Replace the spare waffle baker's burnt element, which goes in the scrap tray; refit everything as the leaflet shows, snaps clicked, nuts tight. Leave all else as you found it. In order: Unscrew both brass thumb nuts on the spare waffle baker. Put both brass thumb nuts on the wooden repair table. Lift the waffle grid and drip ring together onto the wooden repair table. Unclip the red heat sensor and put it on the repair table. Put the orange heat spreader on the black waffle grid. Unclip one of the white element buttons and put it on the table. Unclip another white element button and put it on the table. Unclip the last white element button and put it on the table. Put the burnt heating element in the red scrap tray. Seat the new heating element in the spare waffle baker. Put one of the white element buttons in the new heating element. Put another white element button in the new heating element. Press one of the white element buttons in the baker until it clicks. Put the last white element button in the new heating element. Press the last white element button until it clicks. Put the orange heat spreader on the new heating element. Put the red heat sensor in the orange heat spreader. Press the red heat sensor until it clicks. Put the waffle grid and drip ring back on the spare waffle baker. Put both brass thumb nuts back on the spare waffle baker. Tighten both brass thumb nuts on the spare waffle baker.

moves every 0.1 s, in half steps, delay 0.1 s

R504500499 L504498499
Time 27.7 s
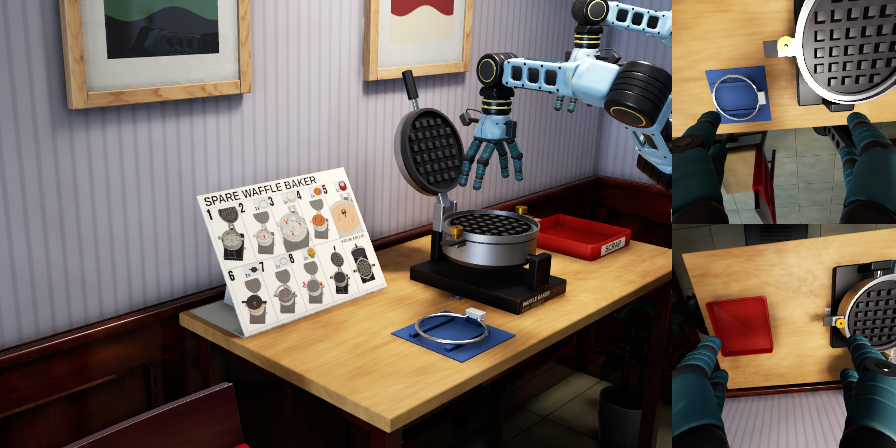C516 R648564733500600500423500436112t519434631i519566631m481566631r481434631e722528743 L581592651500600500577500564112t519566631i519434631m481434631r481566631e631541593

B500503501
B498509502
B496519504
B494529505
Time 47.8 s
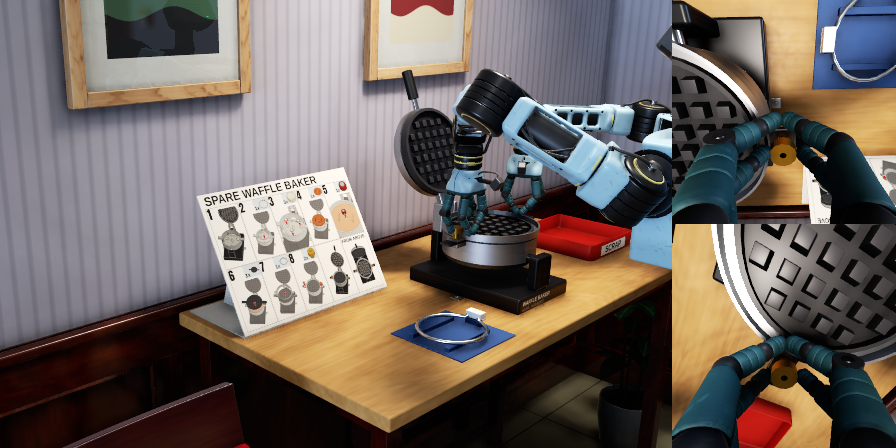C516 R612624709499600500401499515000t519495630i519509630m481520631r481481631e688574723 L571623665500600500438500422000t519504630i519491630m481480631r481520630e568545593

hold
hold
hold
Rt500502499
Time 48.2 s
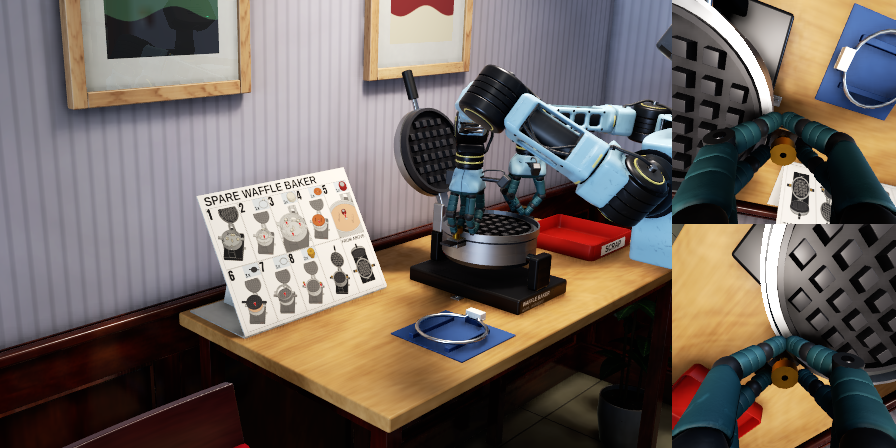C516 R613624709500600500400500497000t519495630i519509630m481520631r481481631e688574723 L571623666500600500453500412000t519504630i519491630m481480631r481520630e569544593

hold
hold
hold
R500498497500498500500 L499500499500500500500
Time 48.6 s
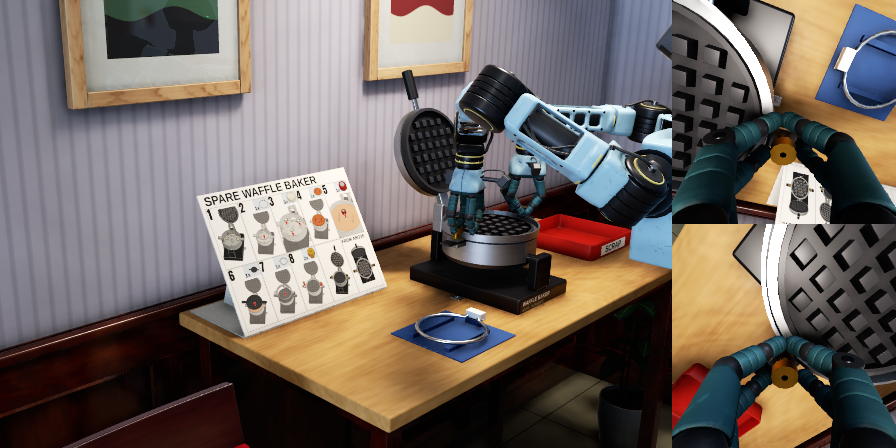C516 R613624709500600500400500497000t519495630i519509630m481520631r481481631e688574723 L571623666500600500454500411000t519504630i519491630m481480631r481520630e569544593

Rt500499500i500499499m500497499r500504499 Lt500502500i500501500m500504499r500498500
R500498497500500500500t500489501i500508501m500501500r500499500 Lt500512501i500492501m500500499r500501500
Rt500481501i500516501m500504500r500495500 L500500497500502500500t500520500i500484501m500496500r500504500
Rt500481500i500516501m500504500r500495500 Lt500519500i500483500m500496500r500505500
R501500499500504500500t500488500m500504500r500495500 L500500497500504500500t500512500i500488501m500496501
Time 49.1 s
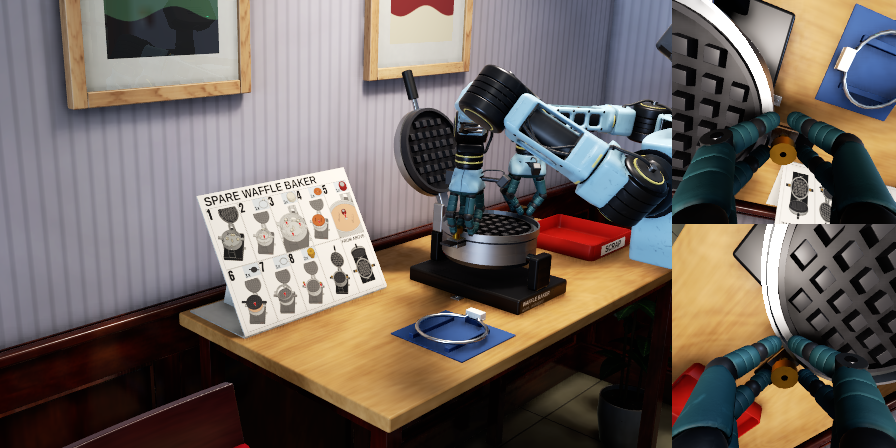C516 R613624709500600500400500497018t519483631i519517631m481522631r481479631e688574723 L571623666500600500454500411019t519518631i519483631m481478631r481522631e569544593

R500500503500518500500r500497500 L496498499500520500500i500494500
R497498508500542500500r500499500 L492498500500544500500t500501500i500498500m500499500
R494498514500578500500e494490497 L486498500500582500500
R493498516500608500500t500501500i500499500 L483498500500614500500t500499500
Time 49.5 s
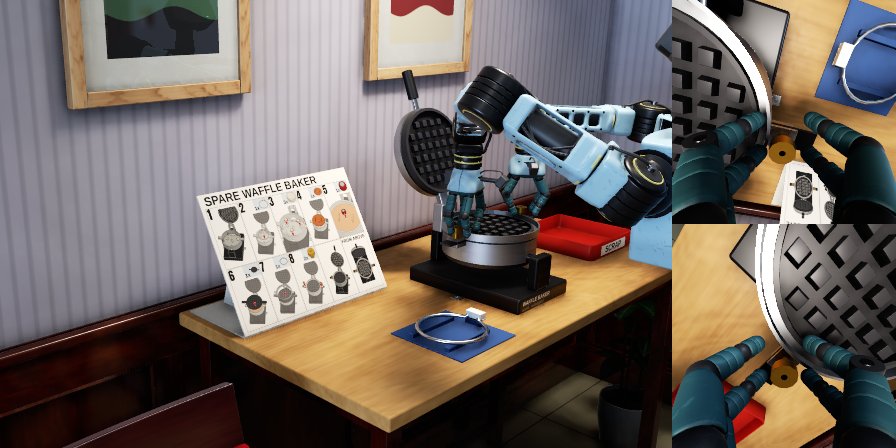C516 R612624710500600500400500508034t519475631i519525631m481525631r481475631e688574723 L570623666500600500443500418035t519526631i519474631m481475631r481525631e568546593

R496498516500630500500i500499500 L482498501500638500500i500501500
R500496514500640500500 L486498506500648500500
R506496514500644500500 L491498508500652500500e489526508
R510498513500646500500 L496498510500654500500
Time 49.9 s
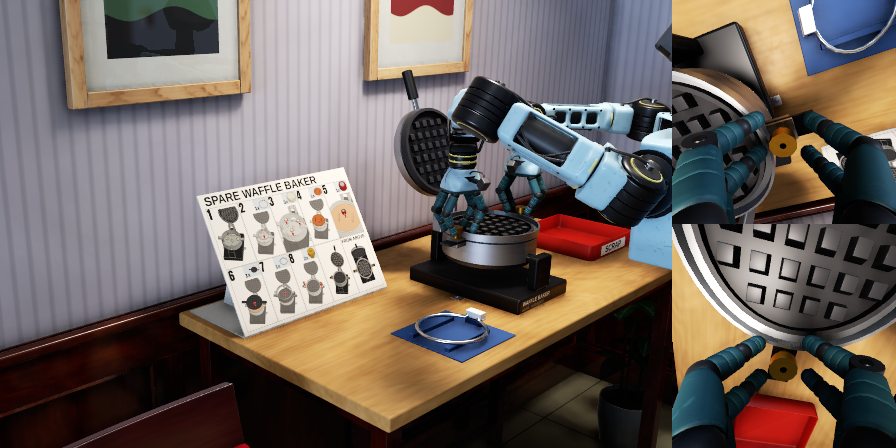C516 R611624713500600500427500568033t519476631i519525631m481525631r481475631e687572723 L567623667500600500403500474034t519525631i519475631m481475631r481525631e565550592

R510498507500646500500 L500498508500654500500
R507498501501646501500 L500498506501654501500
R504498499501646501500 L501500501501654501500
R501498499501646501500 L500500500501654501500
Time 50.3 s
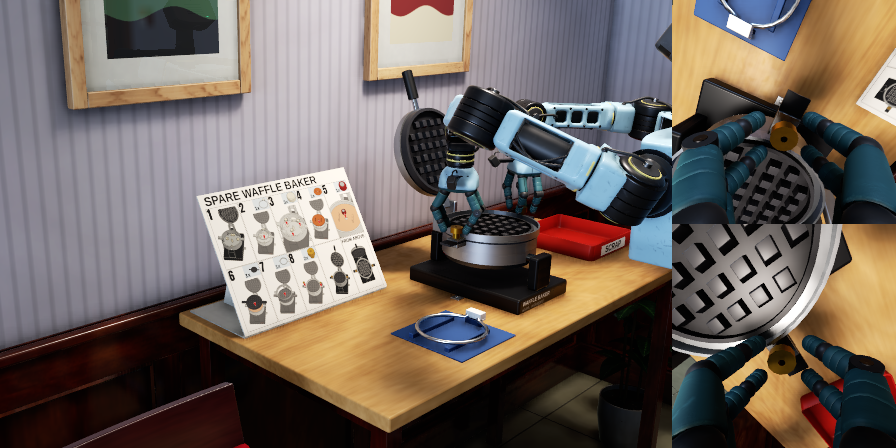C516 R612623714500600500495500600032t519476631i519524631m481525631r481475631e689572723 L567623669500600500415500553033t519525631i519475631m481475631r481525631e564554593

R501500499499646501500e499492499 L500500497500654500500e493520501
R501500499499646501500 L501498499500654500500
R501500499500648500500 L501498499500654500500
R501498499500648500500 L503498497500654500500
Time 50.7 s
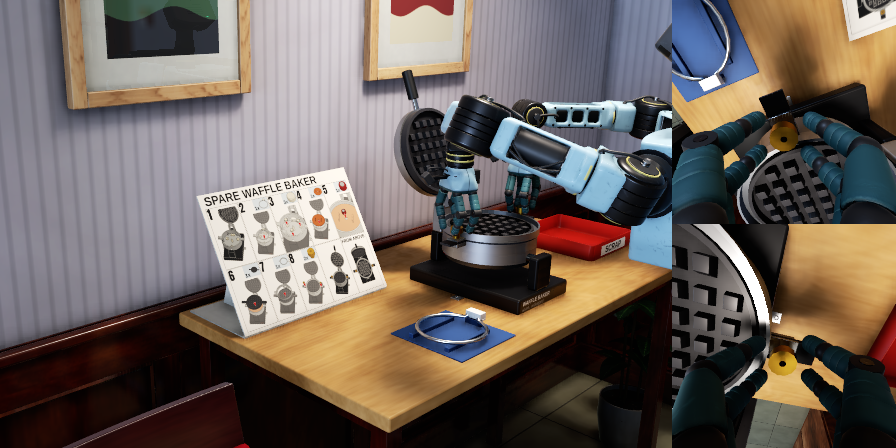C516 R612624714500600500566500575032t519476631i519524631m481525631r481475631e689571723 L567623669500600500480500598033t519525631i519475631m481475631r481525631e562557593

R501498499500646500500 L503500497500654500500
R501498499500646500500 L500500497500654500500e494516500
R503498497500646500500 L501500499500654500500
R503498497500646500500 L501498499500654500500
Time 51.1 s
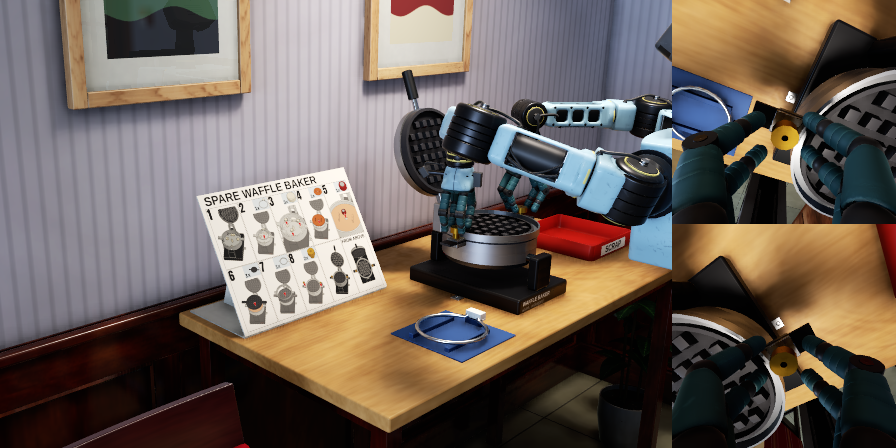C516 R612623714500600500600500507032t519476631i519524631m481525631r481475631e689570723 L567623668500600500558500582033t519525631i519475631m481475631r481525631e561560592

R501500499500646500500 L501498499500654500500
R501500499500646500500 L501500499500654500500
R501498499499646501500e497490497 L501500499500654500500e497512503
R501498499499646501500 L501500499500654500500
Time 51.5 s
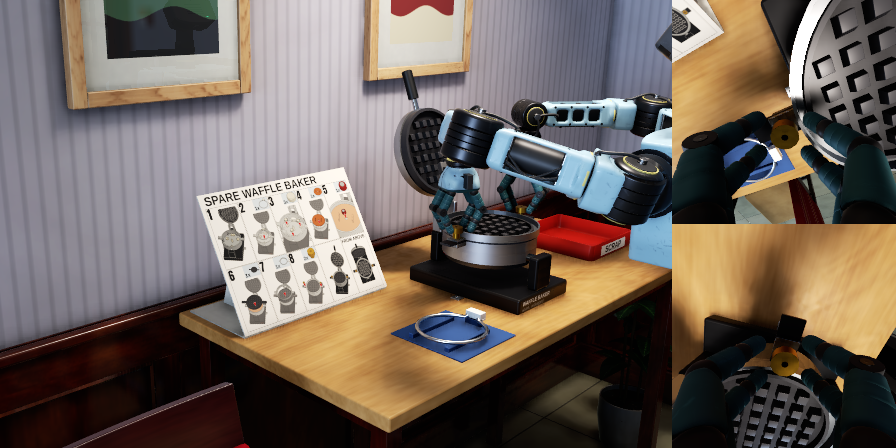C516 R613623714500600500576500435032t519476631i519524631m481525631r481475631e689569723 L567623669500600500599500514033t519525631i519475631m481475631r481525631e560562592

R501498499499646501500 L503498497500654500500
R501500499499646499500 L503498497500654500500
R500498497499646499500 L501498499500654500500
R500498497499646499500 L501500499500650500500e499510504
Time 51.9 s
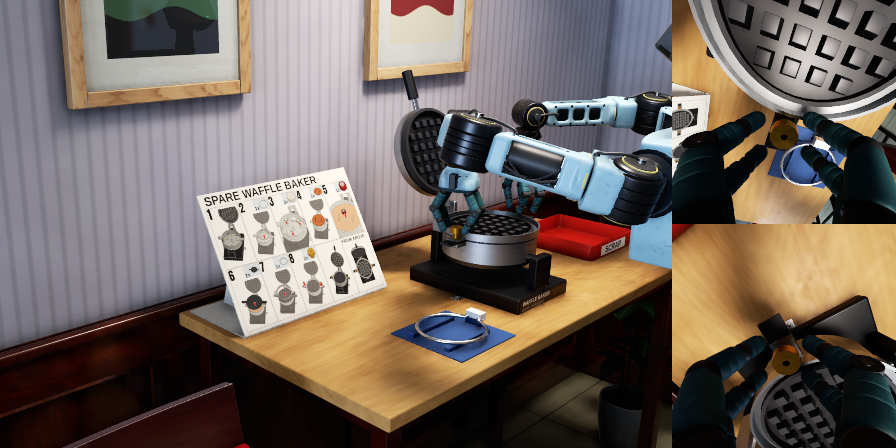C516 R612623714500600500509500400032t519476631i519524631m481525631r481475631e689568723 L567623668499600500578501437033t519525631i519475631m481475631r481525631e560564592

R501498499500648500500 L500500497500630500500
R501500499500644500500e500488497 L501498499500602500500
R501500499500624500500 L501498499500564500500
R501498499500596500500
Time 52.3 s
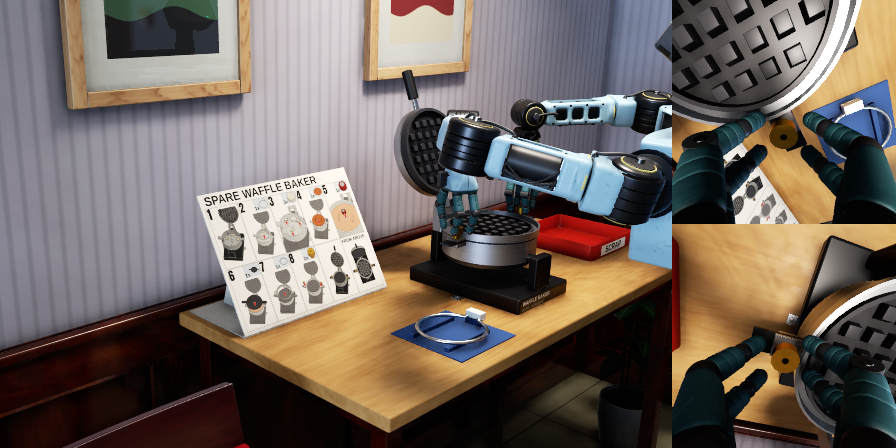C516 R612623714500600500437500422032t519476631i519524631m481525631r481475631e689566722 L567623668500600500522500402033t519525631i519475631m481475631r481525631e560565592

R501498499500560500500
hold
hold
hold
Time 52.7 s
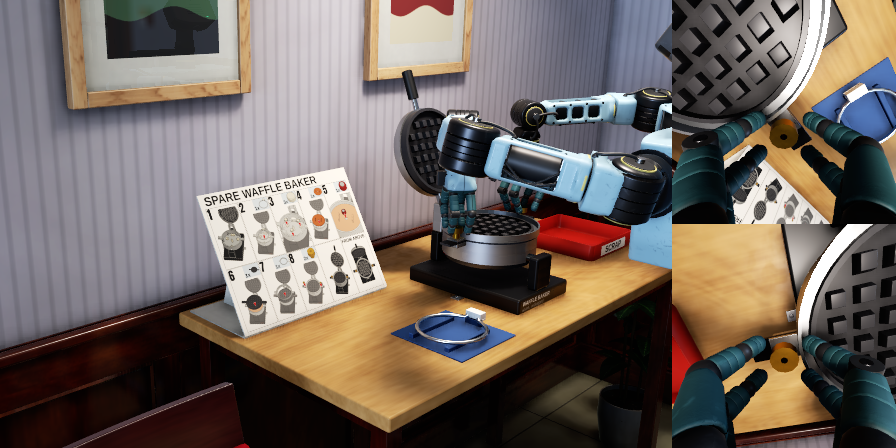C516 R612623714500600500415500447032t519476631i519524631m481525631r481475631e689566722 L567623669500600500513500401033t519525631i519475631m481475631r481525631e560565592

R503500497500502500500
hold
hold
hold
hold
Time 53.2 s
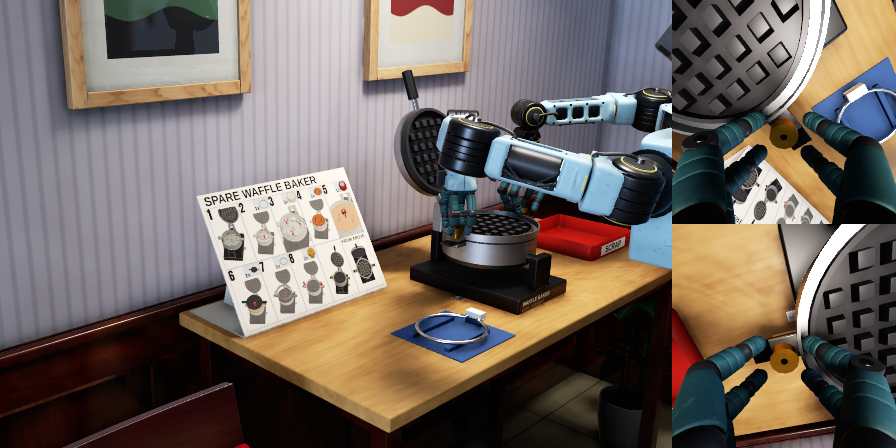C516 R612623714500600500414500449032t519476631i519524631m481525631r481475631e689566722 L567623669500600500513500401033t519525631i519475631m481475631r481525631e560565592

hold
Rt500505500i500494500m500496500r500505500 Lt500495500i500505500m500504500r500496500
R501498499500498500500
R501498499500496500500t500505500m500496500r500505500 L501500499500498500500t500495500i500505500m500504500
Rt500505500i500494500m500496500r500505500 Lt500495500i500505500m500504500r500496500
R501500499500496500500t500505500i500495500m500496500r500505500 L501500499500496500500t500495500i500505500m500504500r500496500
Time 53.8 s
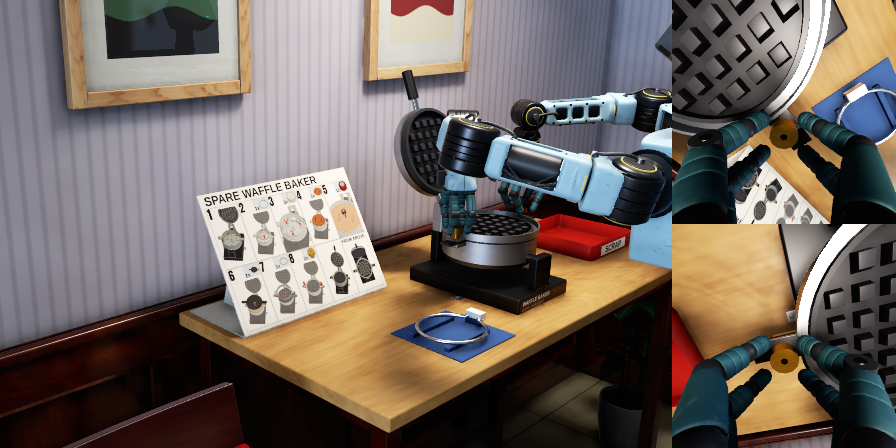C516 R612623714500600500415500447021t519482631i519518631m481521631r481481631e689566722 L567623669500600500513500401022t519519631i519480631m481480631r481521631e560565592

Rt500505500i500494500m500496500r500505500 Lt500495500i500505500m500504500r500496500
R501500499500496500500t500505500i500494500m500496500r500505500 L501500499500496500500t500495500i500505500m500504500r500496500
Rt500505500i500494500m500496500r500505500 Lt500495500i500505500m500504500r500496500
R501498499501496501500t500505500i500494500m500496500r500505500 L503500497500496500500t500495500i500505500m500504500r500496500
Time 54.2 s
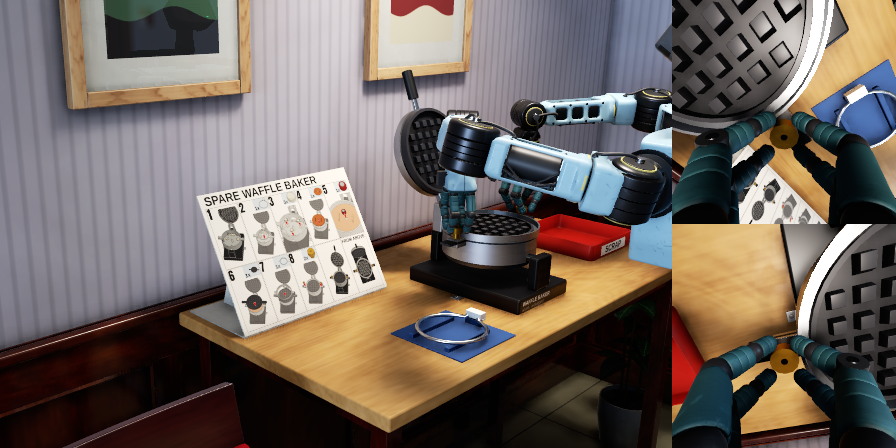C516 R612624714500600500416500446008t519488631i519512631m481516631r481486631e689566722 L567623669500600500515500401011t519513631i519486631m481484631r481516631e560565592

Rt500506500i500494500m500496500r500505500 L503498497500496500500t500495500i500505500m500504500r500496500
R501498499501494501500t500500499i500500499m500496500r500505500 L501498499500494500500t500495500i500505500m500504500r500496500
R503500500500484500500t500499499m500496500r500505500 L501498499500484500500t500499500i500505500m500504500r500496500
R501500501500448500500m500501500r500505500 L500500500500448500500t500501500i500501500m500499501r500496501
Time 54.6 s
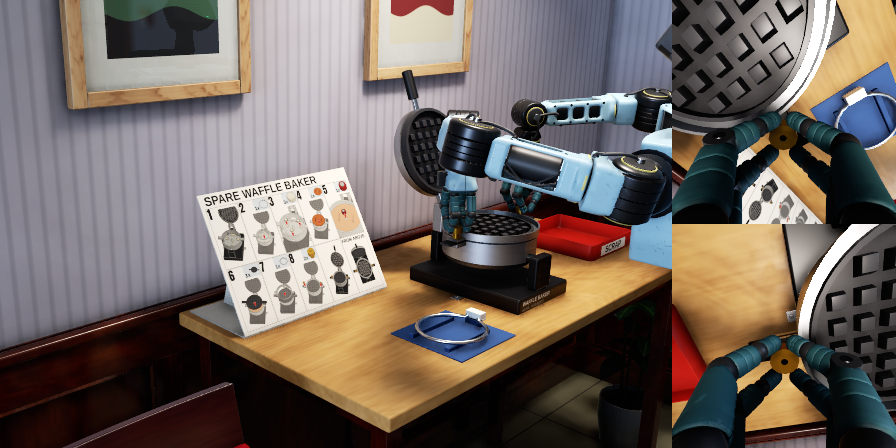C516 R612623714500600501418500443005t519489631i519511631m481512631r481492631e689566722 L567623668500600500519500402003t519509632i519490631m481488631r481512631e560565592

R500500500500406500500t500501500i500497499m500499500r500501500 L500500497500406500500t500496498i500505498m500504499r500497499
R501498499500372500500t500506499i500490497m500494498r500506497 L500500497500372500500t500492496i500509495m500508496r500493496
R501498499500356500500t500511496i500483493m500486494r500512493 L500498497501356501500t500488495i500514493m500514494r500489494e504484501
R503498500500350500500t500513494i500478489m500482491r500516490 L500498497501350501500t500490496i500514493m500513494r500489494
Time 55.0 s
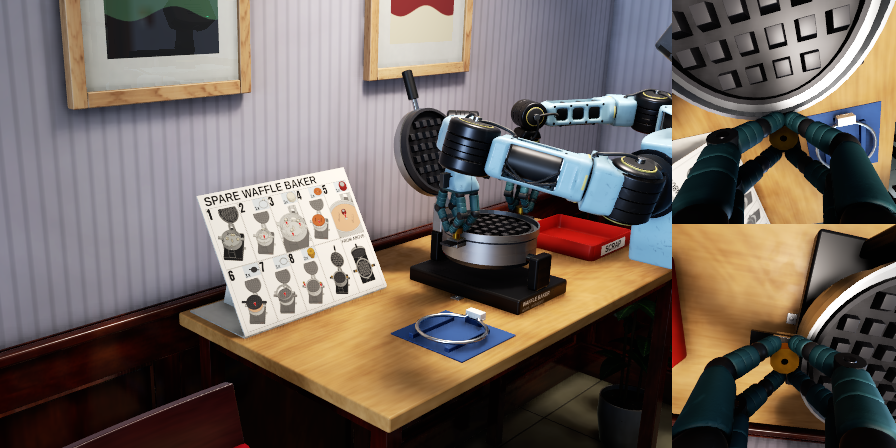C516 R613623714500600500460500408000t519493630i519508630m481509630r481496630e689567723 L567623668500600500568500426000t519506630i519494630m481493629r481507629e560565592

R500500500500348500500i500481490m500484492r500516491 L500498497501348501500t500489496i500515493m500512494r500489495
R501498499501348501500i500482491r500513493e497504500 L500498497500346500500t500489495i500516491m500513493r500488494
R501498499501348501500m500488494r500512494 L500496497500346500500t499490495m500513493r500487494
R503498500501348501500 L500498497500346500500i500514492
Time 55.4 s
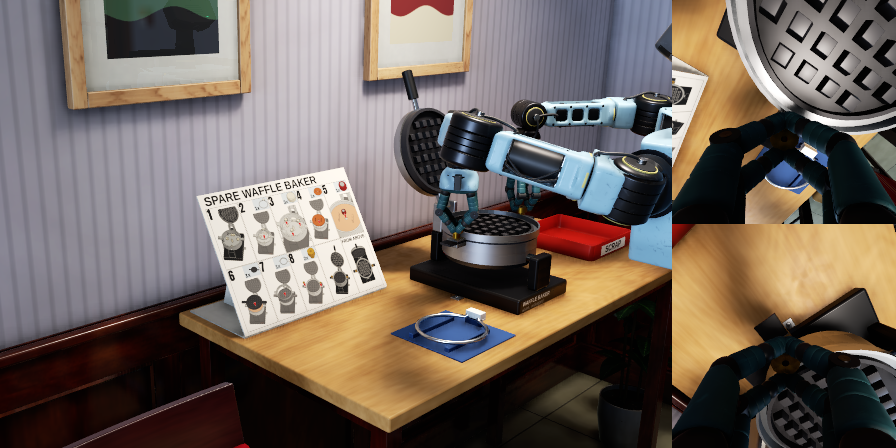C516 R612624714500600499538500408000t519497628i519504629m481505628r481499628e689568723 L567623669500600500600500498000t519504630i519497629m481494629r481506628e561562592

R503498500503346500500 L500496497500348500500e506484503
R503498500503346500500 L501496499501348501500
R503498500503346500500 L501496499500348500500
R501498501500346500500 L501498499500346500500
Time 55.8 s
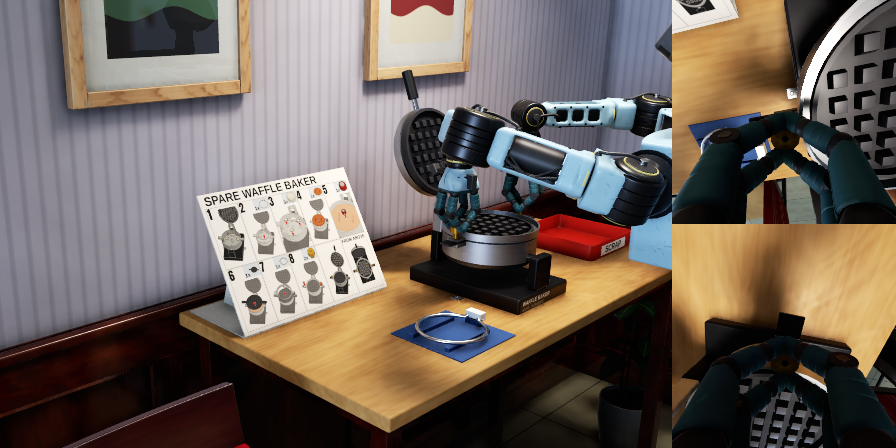C516 R612624714500600500593500464000t519497628i519503629m481505628r481499628e689570723 L567623668500600500571500571000t519505630i519497629m481496628r481503628e561560592

R501498501500348500500 L501498499500346500500
R501498501500348500500 L501498499500346500500e507480504
R503498503501348501500 L501498499500346500500
R503498503501346501500t499507497 L500498500500346500500
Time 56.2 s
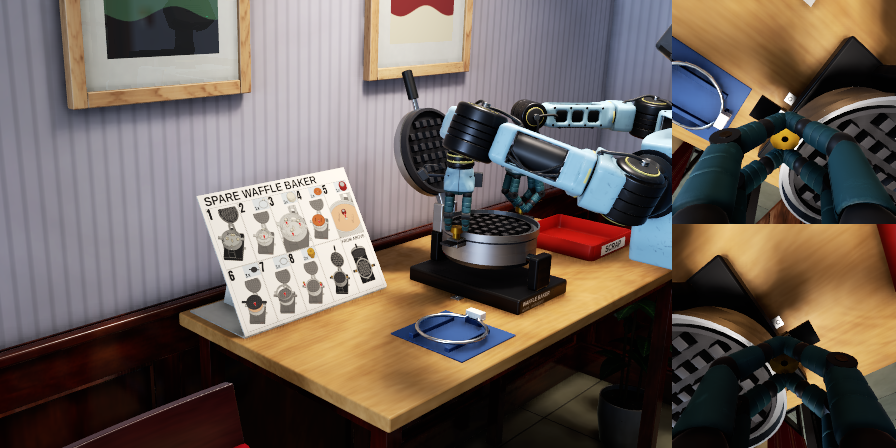C516 R612624714500600500591500542000t519496628i519503629m481505628r481499628e688571723 L567623668500600500497500600000t519505630i519497629m481496628r481503628e562557593

R503498503501346501500 L500498500500346500500
R501498501501346501500e500502500 L499498499500348500500
R501500501501348501500r500514492 L499498499500348500500e511478506
R501500501500348500500t499509496 L500498497500348500500
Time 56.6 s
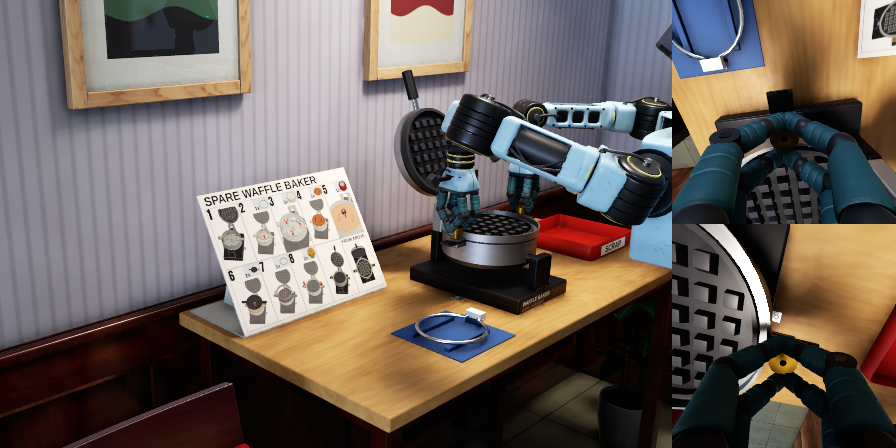C516 R613623714500600500532500595000t519496629i519502629m481504628r481498629e689572723 L567623669500600500426500567000t519504630i519497629m481496628r481503627e563555593

R501500501500348500500 L500498497500346500500
R501500501501346499500 L500498497500346500500
R501500501501346501500m500488494 L500498497500346500500
R501500501501346501500 L500498497500346500500m500512494e516474507
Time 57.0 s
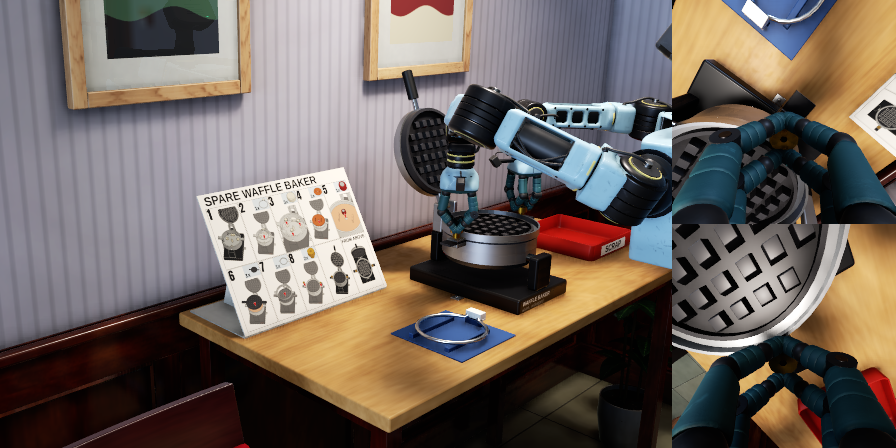C516 R612623714500600500453500588000t519496629i519503629m481504628r481497629e689573723 L567623669500600500400500493000t519503629i519497629m481496628r481503627e565551594

R501500501500346500500i500485492 L500498497500346500500
R501500501500348500500 L500498497500346500500
R501500501501354499500 L500498497500354500500
R501500501501392501500 L500498497500392500500
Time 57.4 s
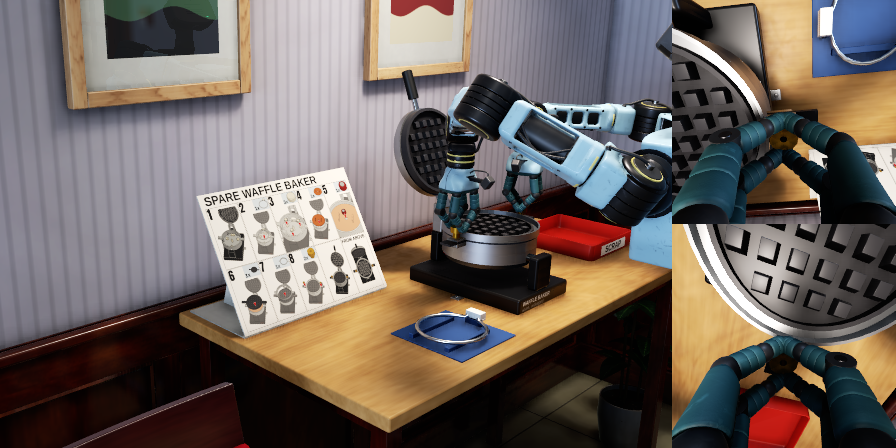C516 R612623714500600500404500528000t519497629i519503630m481504628r481497629e688574723 L567623669500600500436500423000t519503629i519497629m481496628r481502627e567547595

Rr500515492 L500498497500436500500
R501500501500472500500
hold
hold
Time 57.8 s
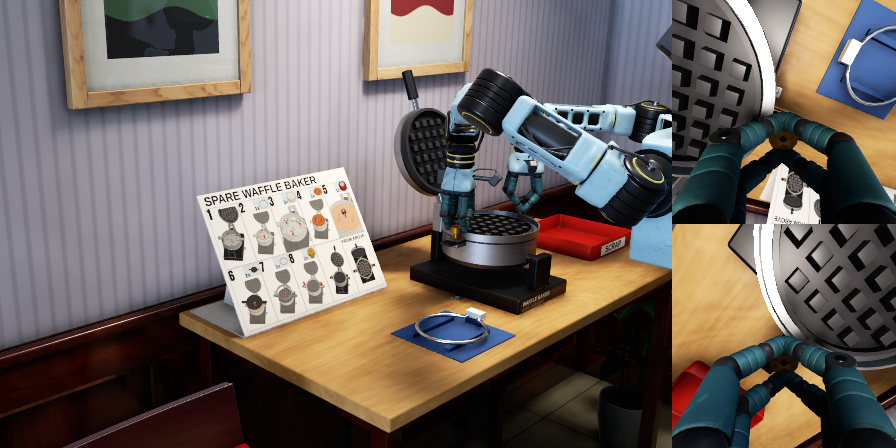C516 R612623714500600500400500500000t519497629i519503630m481504629r481498629e688574724 L567623668500600500460500408000t519503629i519497629m481496628r481502627e568546595

Rm500487493
Lm500512494
Rt499503498i500491494m500493496r500507495 Lt500496498i500508496m500506497r500497498
R501500501501504501500t499494501i500504499m500504500r500495500 L500496497500504500500t500507501i500496500m500496501r500507502
Rt499487502i500513501m500512502r500486502 Lt499514502i500487502m500488503r500514504
R501498501500506500500t499486503i500515502m500514503r500484503 L500496497500506500500t499515502i500486502m500487503r500515504
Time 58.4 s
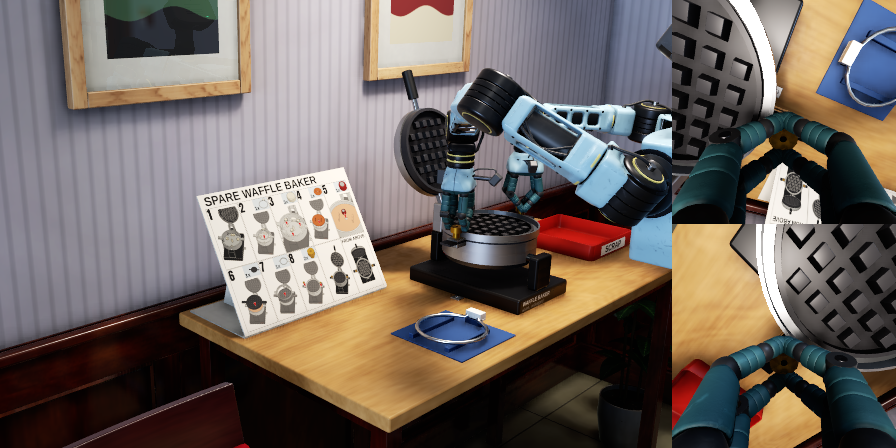C516 R612623714500600500400500499000t519495629i519504629m481505628r481497628e689574724 L567623668500600500460500408000t519505629i519495629m481494629r481504628e568546595

R501498501500508500500t500487502i500515502m500514503r500483503e496492499 L501496499500508500500i500486502m500487502r500514503
R501498499500518500500t500495500i500512501m500506501r500492501 L503498500500516500500t500504500i500489501m500493501r500506501
R503498497500554500500t500499500i500503500m500501500r500498500 L503498500500552500500i500497500m500498500r500501500
R501496496500596500500t500502500i500499500m500499500 L503498497500594500500t500499500i500501500m500501500
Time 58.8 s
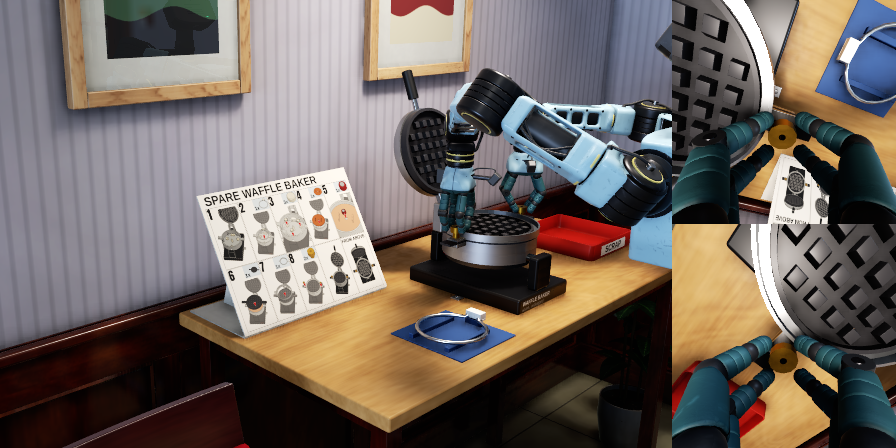C516 R612623714500600500400500505023t519481631i519520631m481518631r481481631e689573724 L567623669500600500455500411021t518518631i519480631m481481631r481518631e568546595

R501498496500630500500 L503498497500628500500i500503500m500502500
R500498497500648500500r500501500 L501500499500644500500
R501500499500654500500 L501500499500650500500e487524498
R501498499500656500500i500499500 L501500499500652500500
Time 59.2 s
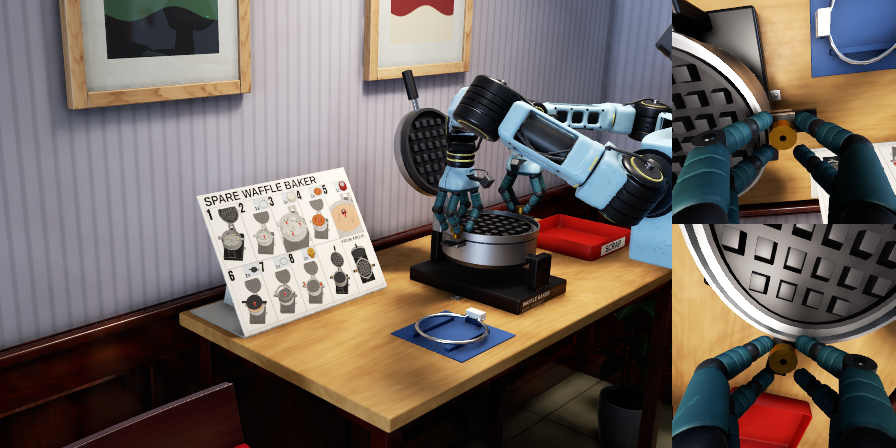C516 R612623714500600500424500565019t519483631i519518631m481517631r481482631e689573723 L567623668500600500411500455019t519517631i519482631m481483631r481517631e566550594

R503498500500656500500e499490499 L501498499500654500500
R501498499500656500500 L501498499500654500500
R501498499500656500500 L500500497500654500500
R501500499500656500500 L501500499500654500500
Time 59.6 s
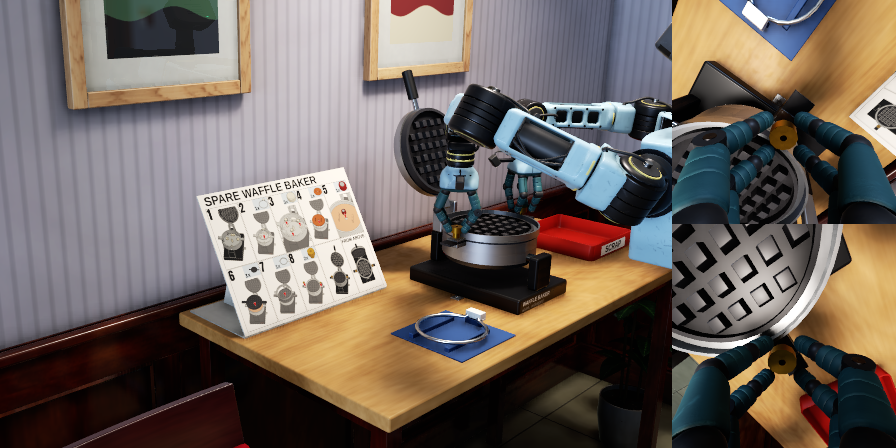C516 R612623714500600500496500600018t519483631i519517631m481517631r481483631e688572723 L567623669500600500406500534018t519517631i519483631m481483631r481517631e564553593

R501500499500656500500 L501500499500654500500
R503500497500656500500 L501498499501654501500e494516500
R503498497500656500500e499494499 L503500497500652500500
R503498497500656500500 L501498499501652501500
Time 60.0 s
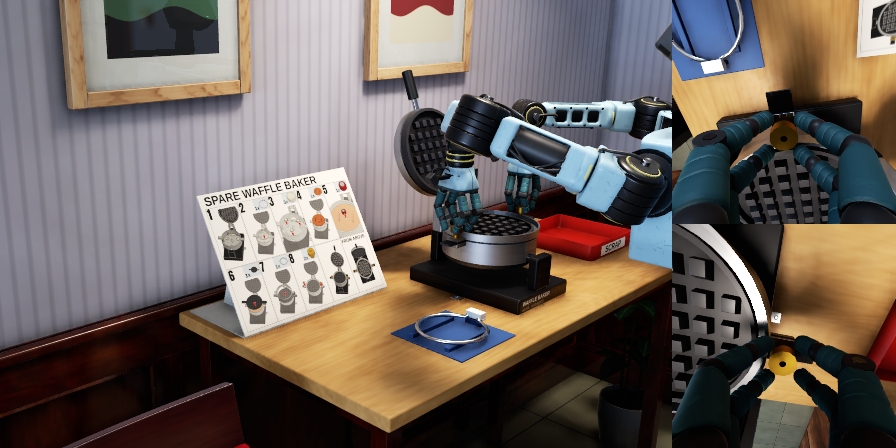C516 R612623714500600500571500571018t519483631i519517631m481517631r481483631e689571723 L567623669500600500460500592018t519517631i519483631m481483631r481517631e563556593

R501498499500658500500 L501498499500652500500
R501498499500658500500 L501500499500654500500
R501498499500658500500e499492499 L500500497500654500500
R501500499500656500500 L500500497500654500500
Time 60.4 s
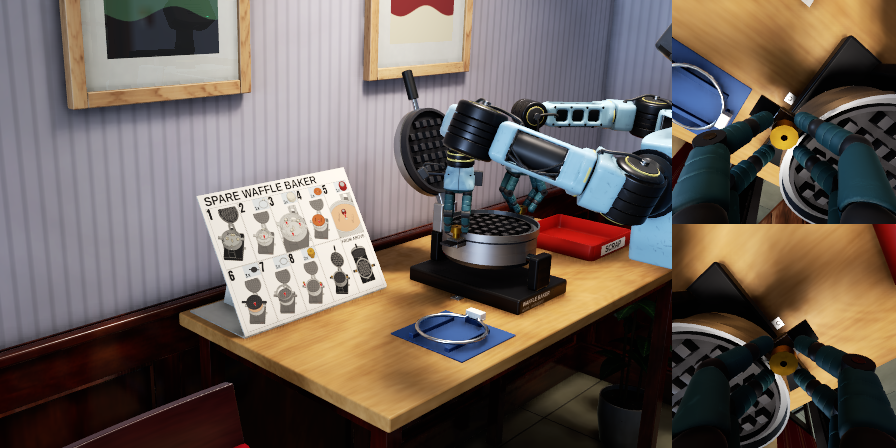C516 R612623714500600500600500495018t519483631i519517631m481517631r481483631e689570723 L567623669500600500538500592018t519517631i519483631m481483631r481517631e561559592

R501500499500656500500 L503498497500654500500
R501500499500656500500 L503498497500654500500e497512500
R501498499500656500500e497488497 L501498499500654500500
R501498499500656500500 L501500499500654500500
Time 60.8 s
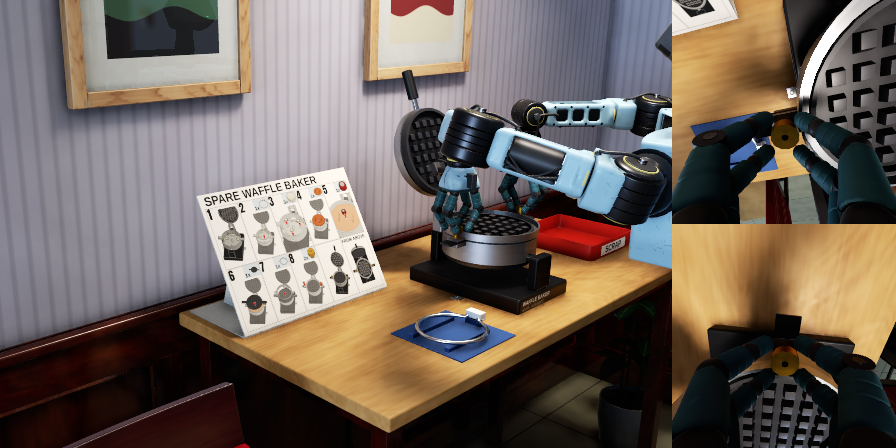C516 R612623714500600500564500423018t519483631i519517631m481517631r481483631e689569723 L567623668500600500594500535018t519517631i519483631m481483631r481517631e561561592

R501498499500656500500 L501500499500652500500
R500498497500656500500 L501500499500652500500
R500498497499658501500 L501500499500652500500
R501498499499658501500 L501498499500654500500
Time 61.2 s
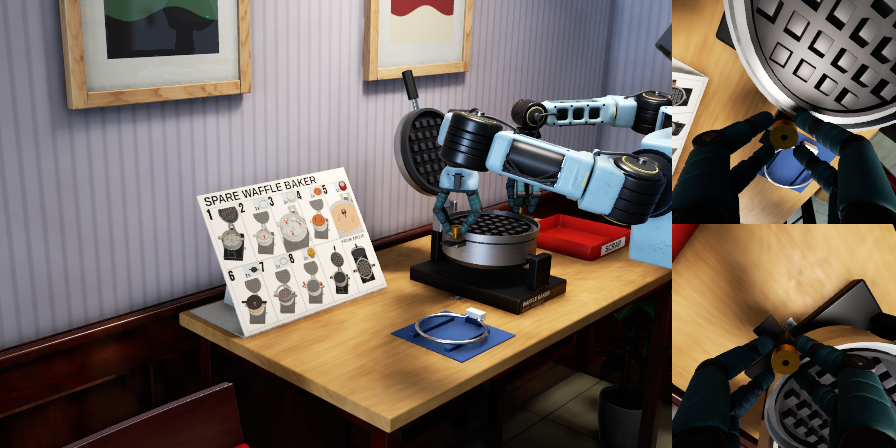C516 R612623714500600501487501401018t519483631i519517631m481517631r481483631e689567723 L567623668500600500590500457018t519517631i519483631m481483631r481517631e560564592

R501500499499658501500e497488497 L501500499500654500500e499510501
R503500500499648499500 L501498499500646500500
R501498499499610499500 L501500499500608500500
L500498497500564500500
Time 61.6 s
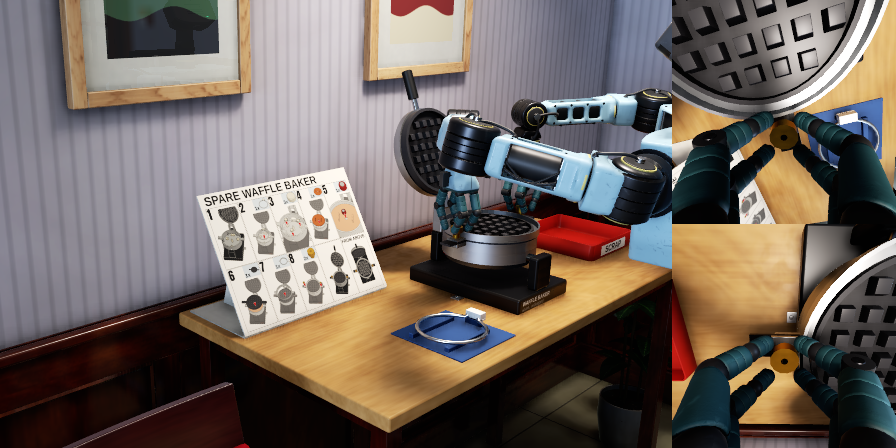C516 R612623714500600500419500441018t519483631i519517631m481517631r481483631e689565722 L567623669500600500532501405018t519517631i519483631m481483631r481517631e560565592

R501498499500528500500
L501498499
hold
hold
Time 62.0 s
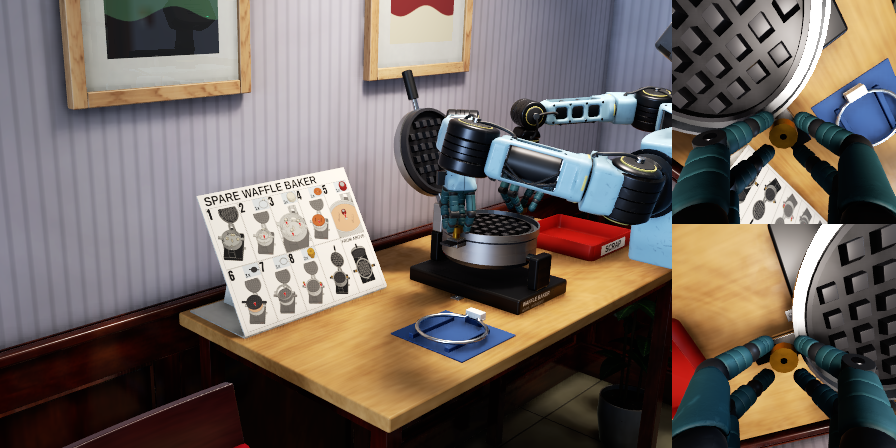C516 R612623714500600500409500458018t519483631i519517631m481517631r481483631e689565722 L567623668500600500514500401018t519517631i519483631m481483631r481517631e560565592

R503500497t500505500i500495500m500495500r500505500 Lt500495500i500505500m500505500r500495500
R503500497500498500500 L501500499
Rt500505500m500495500r500505500 L501500499500498500500t500495500i500505500m500505500r500495500
R503500497500496500500t500505500i500495500m500495500r500505500 L501500499500496500500t500495500i500505500m500505500r500495500
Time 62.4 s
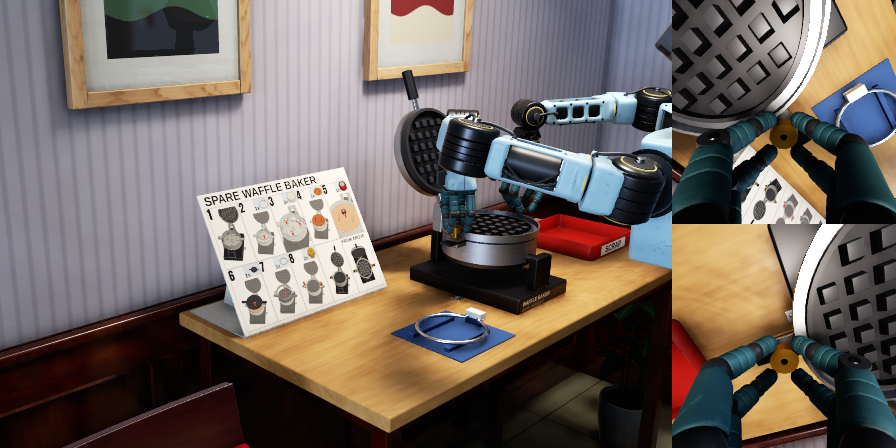C516 R613623714500600500410500457009t519487631i519513631m481513631r481487631e689565722 L567623669500600500514500401009t519512631i519487631m481487631r481513631e560565592

R501500499500494500500t500505500i500495500m500495500r500505500 L503500497500494500500t500495500i500505500m500505500r500495500
R501500499500484500500t500505500m500495500r500505500 L503500497500484500500t500499500i500505500m500505500r500495500
R501500499500446500500t500506500i500501500m500495500r500505500 L501500499500448500500t500501500i500505500m500505500r500495500
R501500499501404501500t500500499i500501500m500495500r500505500 L501500499500406500500t500499500i500501500
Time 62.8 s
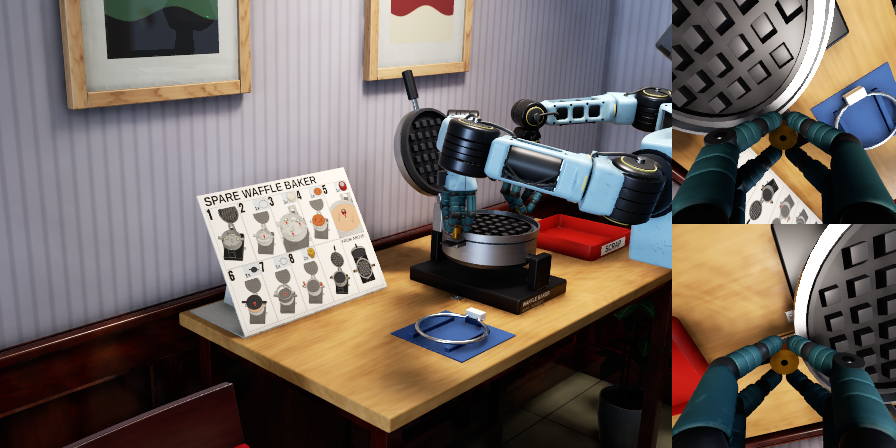C516 R613623714500600500414500450003t519492632i519511632m481509631r481491631e689565722 L567623668500600500522500402003t519510631i519491631m481492632r481508631e560565592

R501498499501370501500t500505498i500491497m500494497r500506497 L501500499500372500500t500494498i500507497m500507497r500494497
R501498499501354501500t500510495i500482493m500486493r500514493 L501498499500354500500t500489496i500513494m500513493r500488494e504486504
R501498499500346500500t500514494i500477489m500481489r500519489 L501498499500348500500t500486494i500518490m500520489r500482490
R501498499500344500500t500512494i500480490 L501498499500346500500
